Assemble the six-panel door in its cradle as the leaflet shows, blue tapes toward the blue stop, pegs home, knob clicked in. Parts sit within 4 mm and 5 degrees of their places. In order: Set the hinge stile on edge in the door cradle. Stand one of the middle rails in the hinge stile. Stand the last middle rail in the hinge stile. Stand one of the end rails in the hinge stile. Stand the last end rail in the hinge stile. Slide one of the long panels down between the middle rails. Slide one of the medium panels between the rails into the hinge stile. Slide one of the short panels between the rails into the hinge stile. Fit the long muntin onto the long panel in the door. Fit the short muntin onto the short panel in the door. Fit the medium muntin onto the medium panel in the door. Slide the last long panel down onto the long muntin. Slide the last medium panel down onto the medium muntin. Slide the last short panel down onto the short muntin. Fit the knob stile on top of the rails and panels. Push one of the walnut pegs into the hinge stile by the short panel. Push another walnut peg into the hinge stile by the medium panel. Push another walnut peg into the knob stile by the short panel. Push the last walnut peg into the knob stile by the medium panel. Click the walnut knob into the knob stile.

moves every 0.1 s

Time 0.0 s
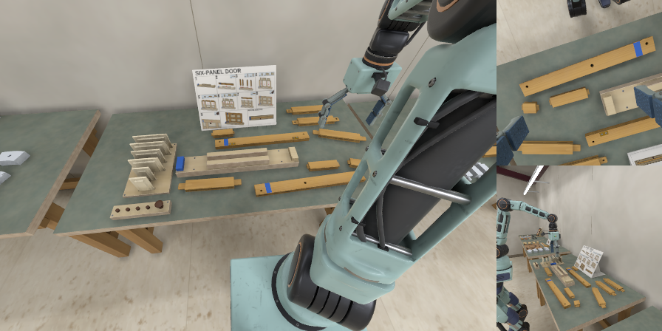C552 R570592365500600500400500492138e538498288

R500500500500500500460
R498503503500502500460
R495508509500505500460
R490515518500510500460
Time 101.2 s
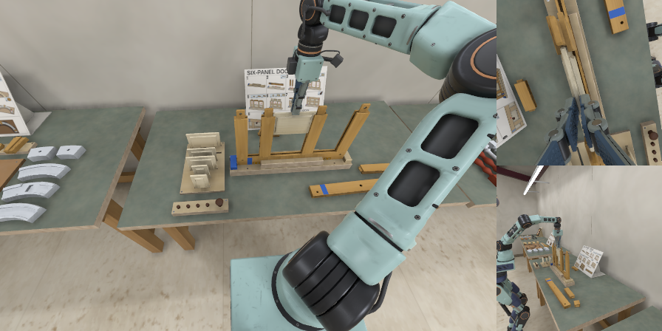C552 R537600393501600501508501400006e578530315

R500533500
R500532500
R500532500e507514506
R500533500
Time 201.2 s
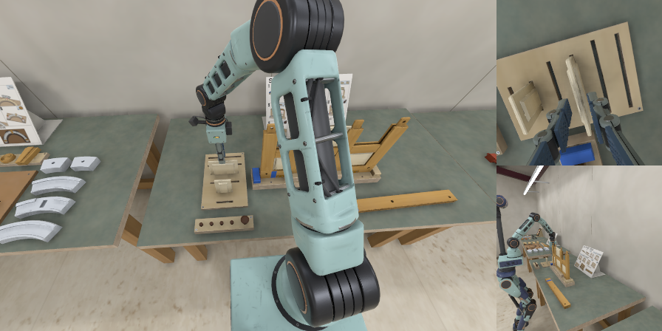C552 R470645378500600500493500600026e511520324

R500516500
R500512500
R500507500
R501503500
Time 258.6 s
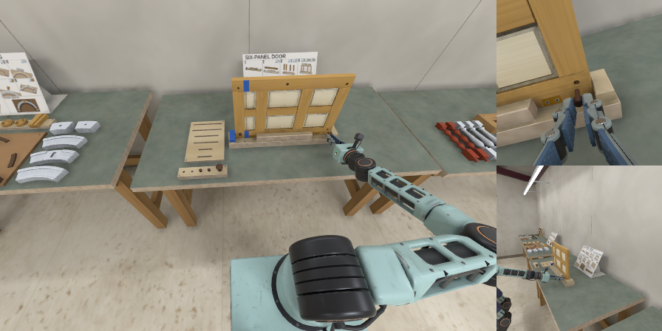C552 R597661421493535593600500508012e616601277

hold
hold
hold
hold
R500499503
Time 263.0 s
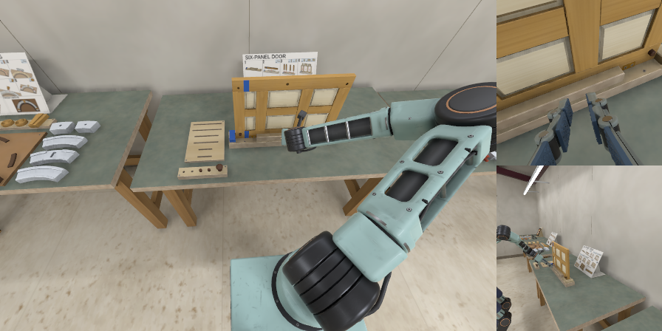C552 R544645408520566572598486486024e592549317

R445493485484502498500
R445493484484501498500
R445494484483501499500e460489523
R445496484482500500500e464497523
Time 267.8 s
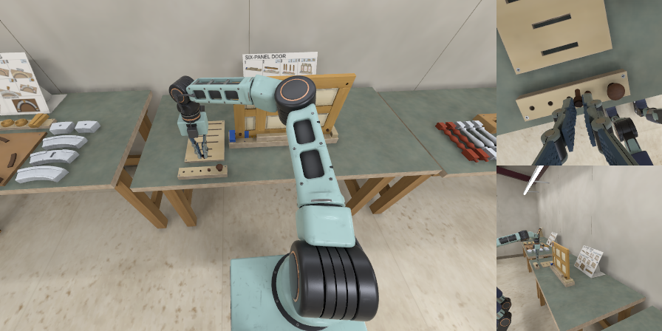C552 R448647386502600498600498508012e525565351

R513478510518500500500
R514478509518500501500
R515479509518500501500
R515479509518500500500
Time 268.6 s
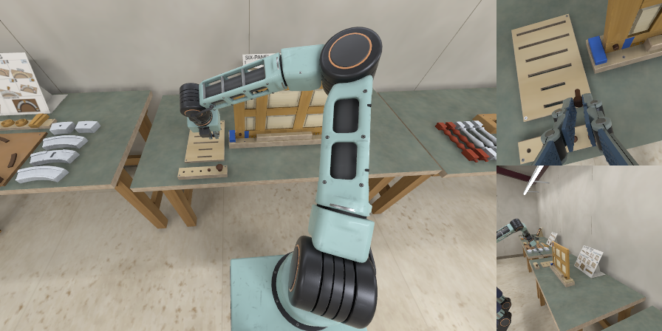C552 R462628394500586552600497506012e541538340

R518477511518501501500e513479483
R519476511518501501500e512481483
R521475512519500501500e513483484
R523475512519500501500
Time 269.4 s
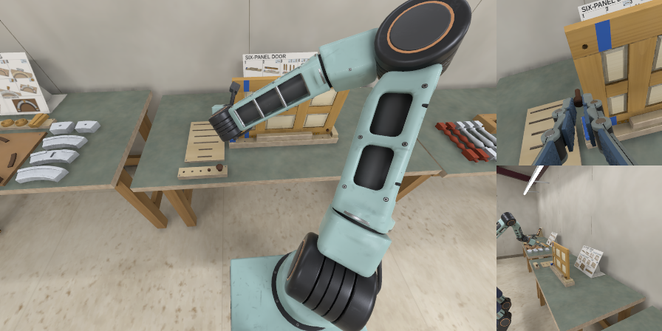C552 R482606405495546589600499506012e554525326

R522477519514498501500
R515483519510499500500
R507491518
R502498516502500500500
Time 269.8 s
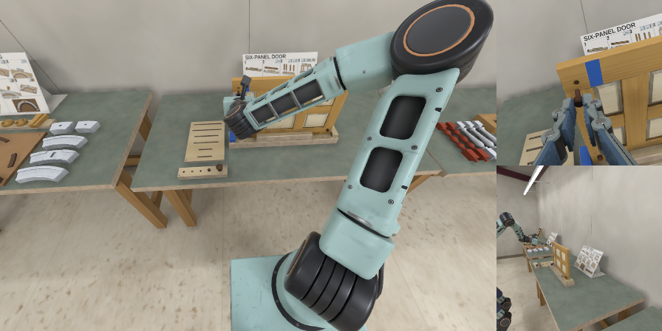C552 R487600413494535593600499507012e560525323

R500500509
R500500503
hold
hold
R500500501
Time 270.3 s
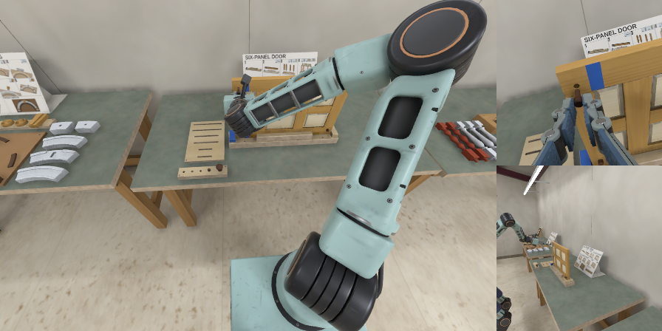C552 R487600415493534594600499507012e560526324

R500499502500499500500
R500499504
R500499506
R499500506
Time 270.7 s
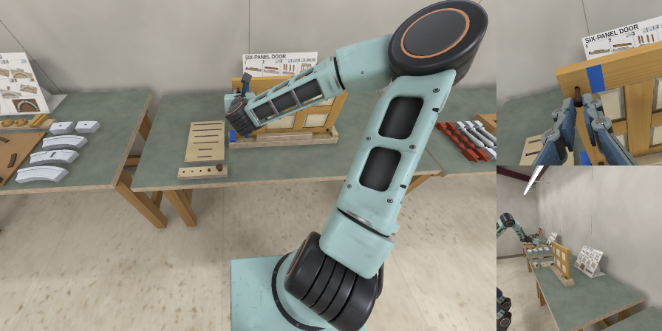C552 R487600416493534594600499508012e560526324

R499500506
R500500505
R500500505
R500500506
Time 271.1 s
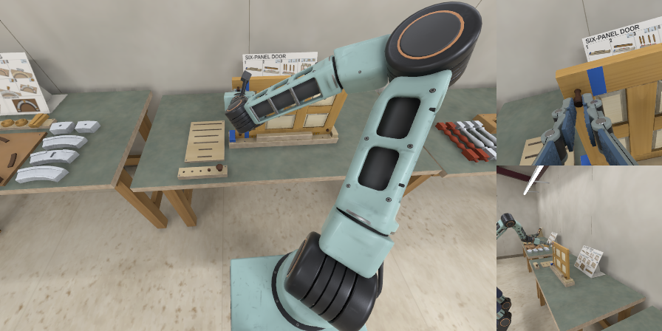C552 R487600418493534594600499508012e560527325

R500500506
R499500506e502505503
R499500506
R500500506
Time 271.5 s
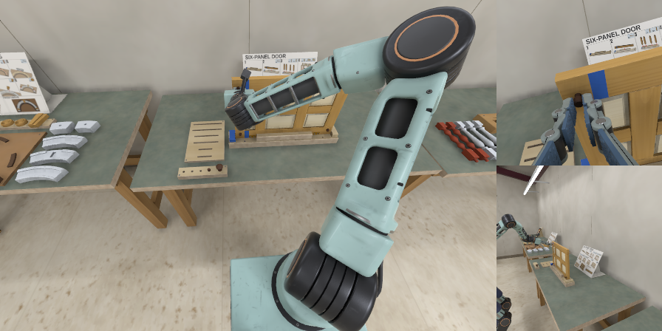C552 R487599421493534594600499508012e560529327

R500500505
R500500504
hold
hold
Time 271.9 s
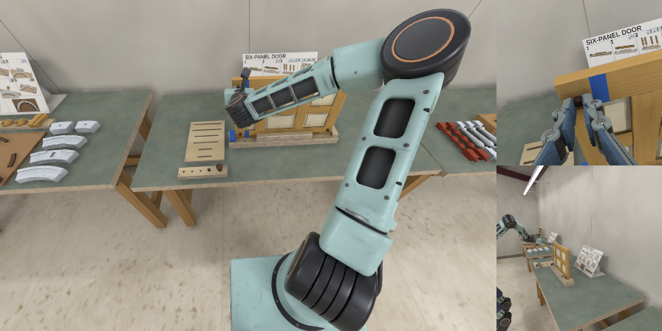C552 R487599423492534594600499508012e560529327

hold
hold
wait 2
R500500500500500500510
R500500500500500500508
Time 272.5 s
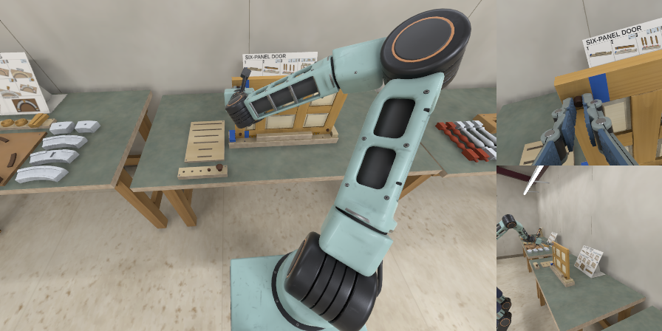C552 R487599423492534594600499508015e560529327

hold
hold
R500498497
R500496489
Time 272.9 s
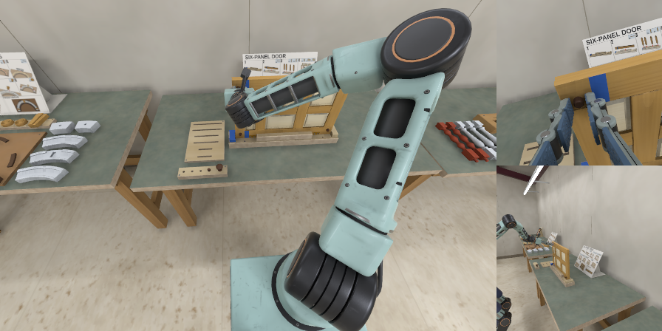C552 R487599422492534594600499508021e560529327

R500495481499500500500
R499496478498500500500
R494504478495501500503
R487516479489502499500
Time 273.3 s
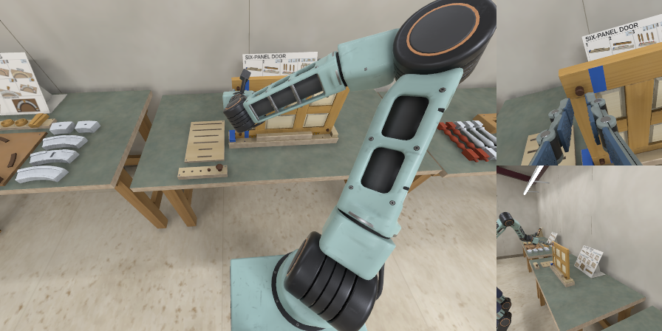C552 R486599414493538592600500508022e559524323

R481524482485502498500
R481527484483501497500
R483528484482501497500
R485526485481501498500e488505510
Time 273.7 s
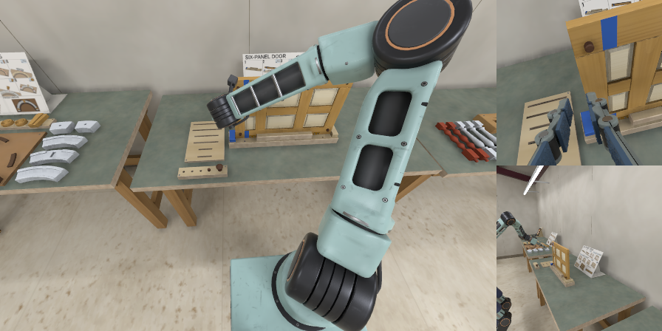C552 R479608407496556583600498506024e552523325

R486525487481501498500e491509512
R487524488481501499500
R487523488481501499500
R488523489481500499500
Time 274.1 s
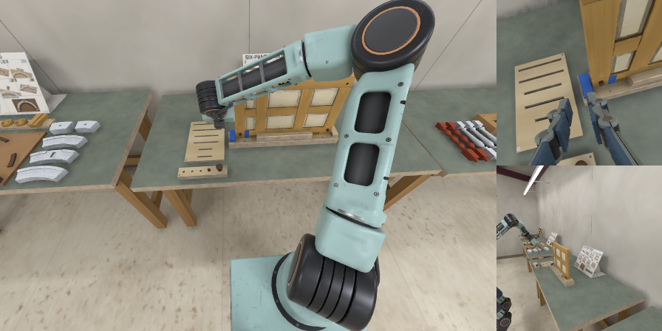C552 R472620401500579561600497505024e547528331

R489523490482500499500
R488523489481500499500
R488523489481500499500
R489523489482500499500
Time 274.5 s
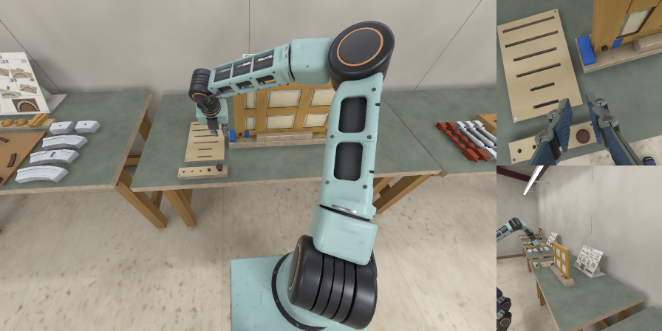C552 R467630396501593537600497506024e543537339

R489523489482500499500
R488523489482500499500e486532519
R488524488482500500500
R487525487482500500500
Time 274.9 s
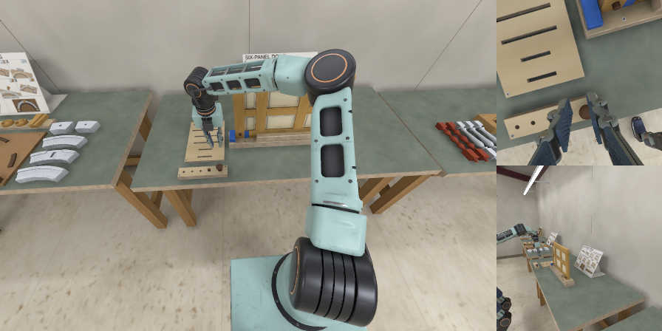C552 R462640391502600510600497507024e537550346

R487524487482500500500
R486526487482500500500
R486527487482500500500
R486526485483500500500
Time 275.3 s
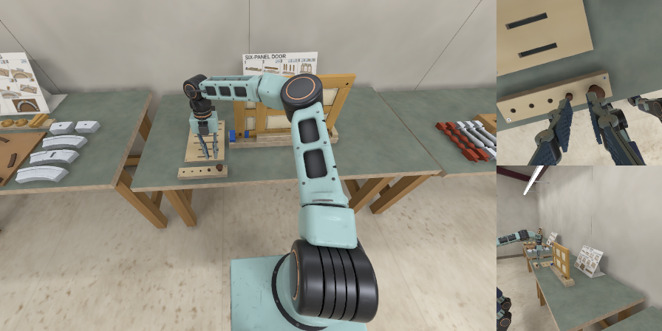C552 R456651385502598482600499507024e527565352

R488523487486500500500
R491517490490500500500
R495510494495500500500
hold
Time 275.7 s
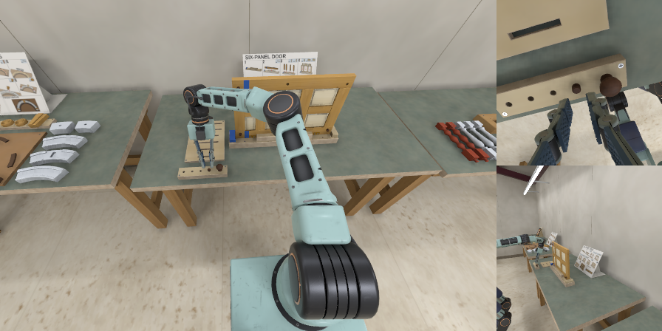C552 R452659381502594467600500507024e519575353

R500500500500500500500
hold
hold
R499505500
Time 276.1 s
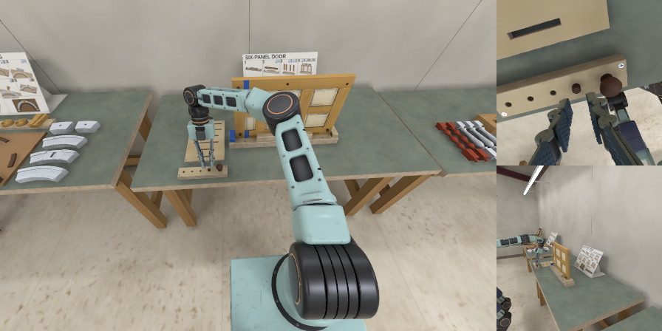C552 R452659381502594466600500507024e519575353

R499511501
R500514501
R500514500
R500511500
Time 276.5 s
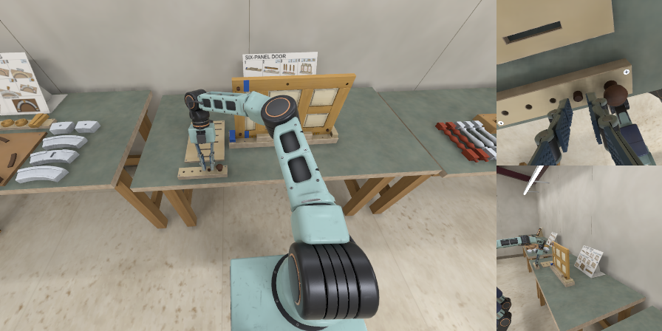C552 R452663381502594466600500507024e518578353

R500507500
hold
hold
R500500500500500500476
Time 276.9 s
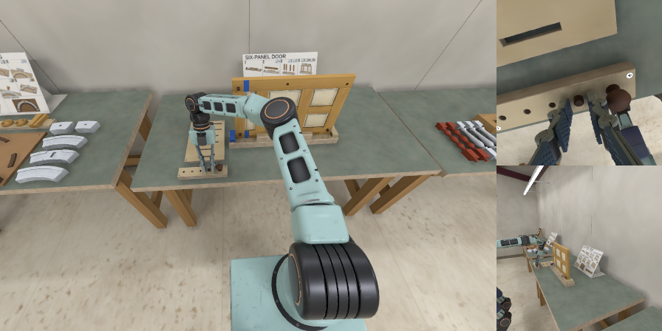C552 R452666381502594466600500507024e518579353

hold
hold
hold
hold
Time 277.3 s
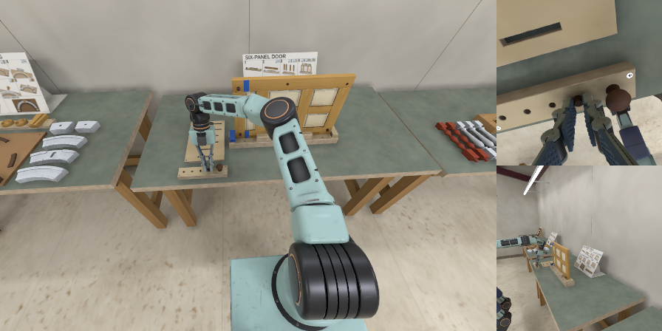C552 R452666381502594466600500507013e518579353

hold
hold
hold
R500493500
R500486501
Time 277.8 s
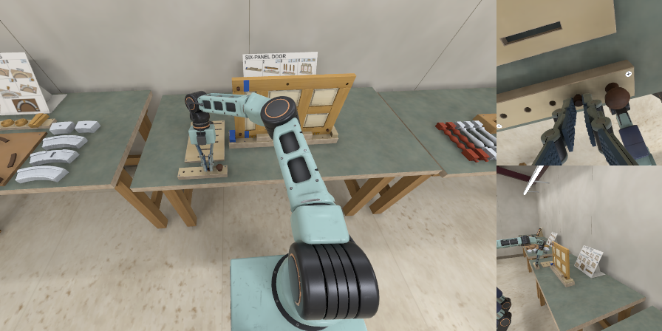C552 R452664381502594466600500507012e518579353

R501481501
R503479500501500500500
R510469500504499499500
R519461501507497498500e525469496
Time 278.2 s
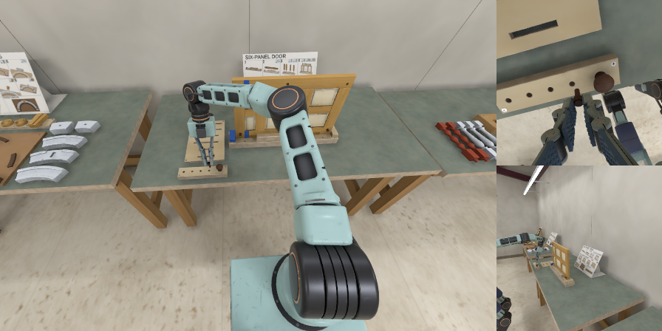C552 R455653381503596471600499508012e522571352

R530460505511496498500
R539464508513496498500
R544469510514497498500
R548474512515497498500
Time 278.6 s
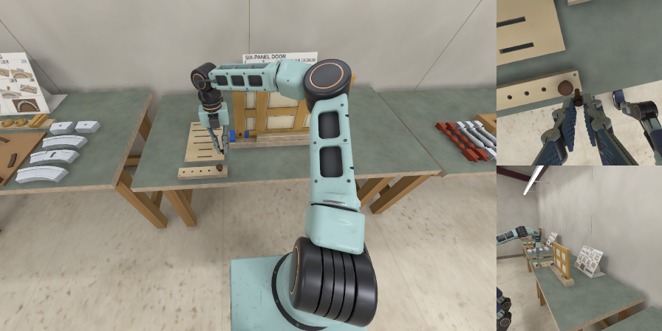C552 R469639384507599489599495513012e538554348

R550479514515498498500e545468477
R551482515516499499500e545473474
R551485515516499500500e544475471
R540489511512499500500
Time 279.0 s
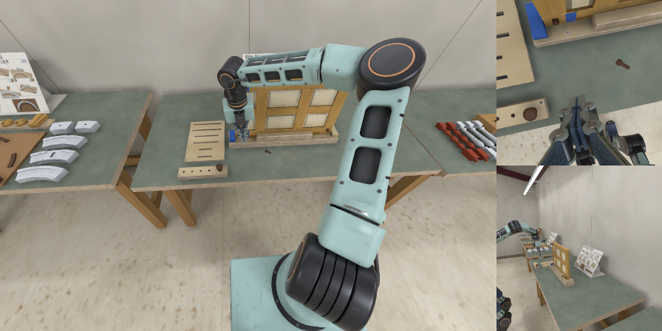C552 R494630391508598516599490513000e558541336

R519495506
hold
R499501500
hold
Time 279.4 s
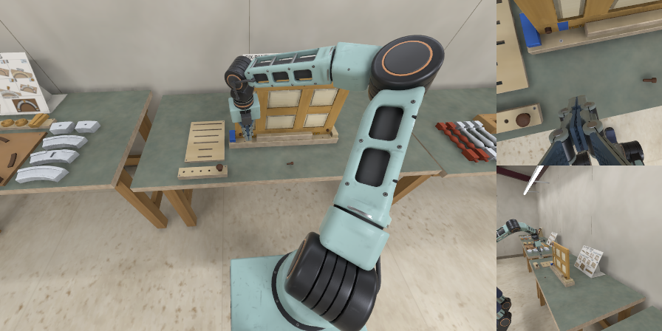C552 R496630392508598518599490513000e562539333

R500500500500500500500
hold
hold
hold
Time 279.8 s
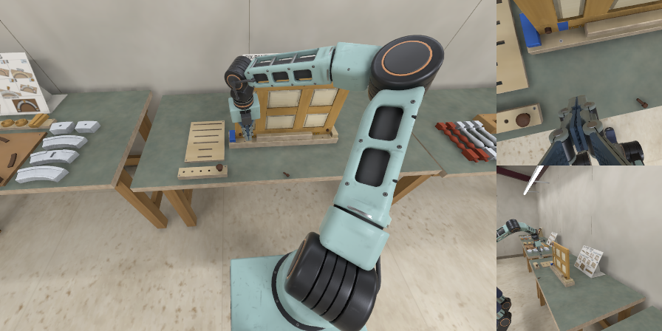C552 R496630392508598518599490513000e562539333

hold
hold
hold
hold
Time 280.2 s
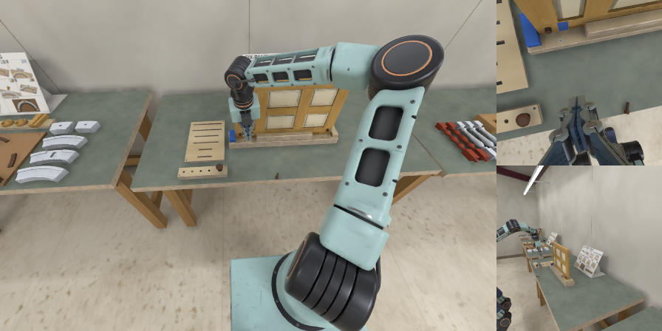C552 R496630392508598518599490513000e562539333

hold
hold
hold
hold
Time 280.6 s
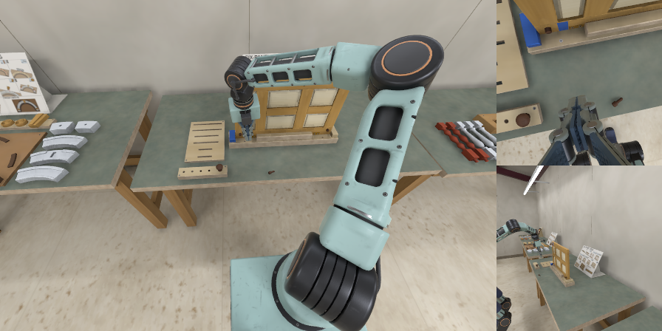C552 R496630392508598518599490513000e562539333

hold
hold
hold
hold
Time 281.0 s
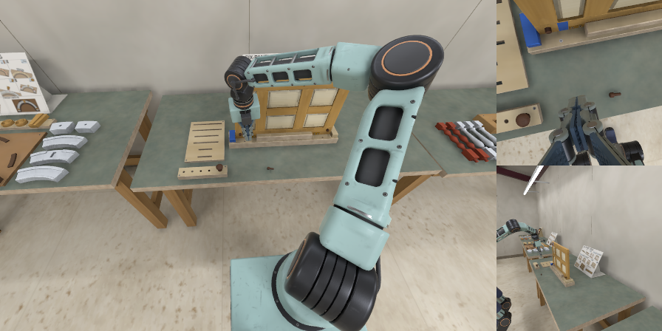C552 R496630392508598518599490513000e562539333

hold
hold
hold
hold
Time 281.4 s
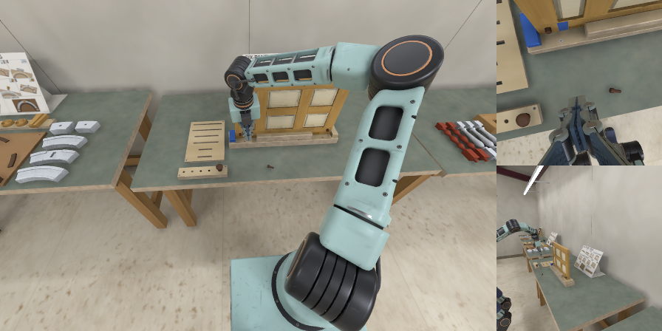C552 R496630392508598518599490513000e562539333

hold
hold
R503504501499497500526
R506509502499494500500
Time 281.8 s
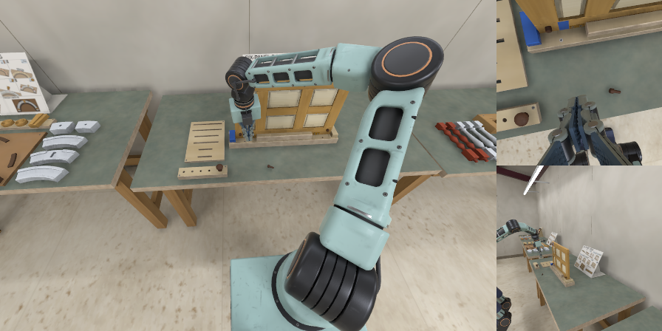C552 R497630392507598518598490515000e563539334

R509514503498489500500
R511517502497485500500
R511519501497483500500
R510519500497482500500
